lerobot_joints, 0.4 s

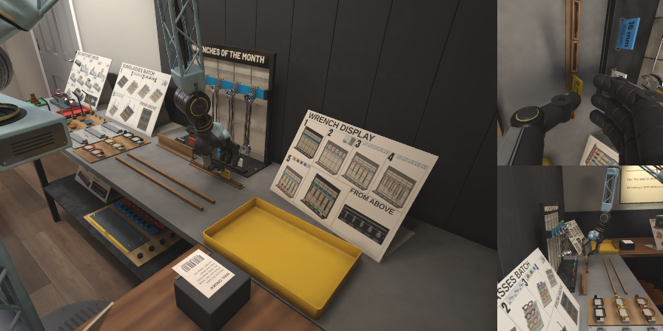R joints 41 44 11 130 -12 -16 -15, 582 -261 923, 42 -6 -90, 90 -12 43, 14, tips 0 -11 175, 30 27 179, 0 26 178, -30 27 179. Torso joints 653. Camera -171 -827 1437, 75 46 -48, 53 -84 3
{"j1.pos": 41.1, "j2.pos": 44.2, "j3.pos": 11.1, "j4.pos": 129.6, "j5.pos": -11.9, "j6.pos": -16.3, "j7.pos": -14.9, "grip.pos": 9, "thumb_x.pos": 0.0, "thumb_y.pos": -11.0, "thumb_z.pos": 175.4, "index_x.pos": 30.3, "index_y.pos": 26.7, "index_z.pos": 178.6, "middle_x.pos": 0.0, "middle_y.pos": 26.4, "middle_z.pos": 178.4, "ring_x.pos": -30.3, "ring_y.pos": 26.9, "ring_z.pos": 178.6, "t1.pos": 652.5}

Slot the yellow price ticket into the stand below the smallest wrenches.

{"j1.pos": 40.1, "j2.pos": 47.7, "j3.pos": 9.9, "j4.pos": 128.6, "j5.pos": -11.6, "j6.pos": -19.2, "j7.pos": -15.3, "grip.pos": 9, "thumb_x.pos": 0.0, "thumb_y.pos": -11.6, "thumb_z.pos": 176.0, "index_x.pos": 30.3, "index_y.pos": 27.1, "index_z.pos": 178.8, "middle_x.pos": 0.0, "middle_y.pos": 26.9, "middle_z.pos": 179.1, "ring_x.pos": -30.3, "ring_y.pos": 27.1, "ring_z.pos": 178.8, "t1.pos": 652.7}
